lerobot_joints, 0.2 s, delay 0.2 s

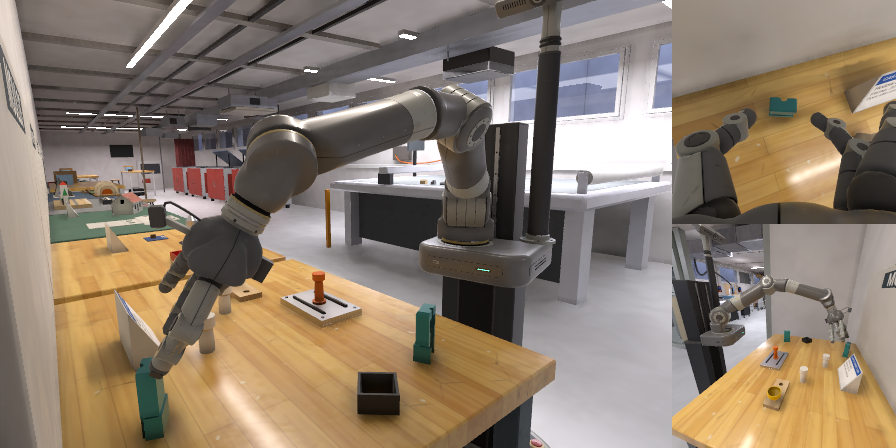R joints -23 54 -41 60 -1 54 105, 882 -56 123, 44 -35 -83, -55 -83 5, 75, tips 0 -50 176, 30 125 157, 0 48 178, -30 125 156. Torso joints 691. Base. Camera 1099 422 350, -75 -64 -17, -65 76 -2
{"j1.pos": -22.8, "j2.pos": 54.4, "j3.pos": -40.5, "j4.pos": 60.2, "j5.pos": -0.7, "j6.pos": 53.8, "j7.pos": 105.5, "grip.pos": 49, "thumb_x.pos": 0.0, "thumb_y.pos": -50.5, "thumb_z.pos": 175.7, "index_x.pos": 30.3, "index_y.pos": 125.0, "index_z.pos": 156.5, "middle_x.pos": 0.0, "middle_y.pos": 48.1, "middle_z.pos": 178.1, "ring_x.pos": -30.3, "ring_y.pos": 125.0, "ring_z.pos": 156.5, "t1.pos": 690.8, "forward.pos": 0.0, "left.pos": 0.0, "turn_left.pos": 0.0}

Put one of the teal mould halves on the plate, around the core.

{"j1.pos": -22.1, "j2.pos": 56.1, "j3.pos": -39.9, "j4.pos": 60.1, "j5.pos": 0.4, "j6.pos": 51.7, "j7.pos": 106.1, "grip.pos": 50, "thumb_x.pos": 0.0, "thumb_y.pos": -50.2, "thumb_z.pos": 175.5, "index_x.pos": 30.3, "index_y.pos": 125.7, "index_z.pos": 156.2, "middle_x.pos": 0.0, "middle_y.pos": 48.0, "middle_z.pos": 178.1, "ring_x.pos": -30.3, "ring_y.pos": 125.7, "ring_z.pos": 156.2, "t1.pos": 690.6, "forward.pos": 0.0, "left.pos": 0.0, "turn_left.pos": 0.0}
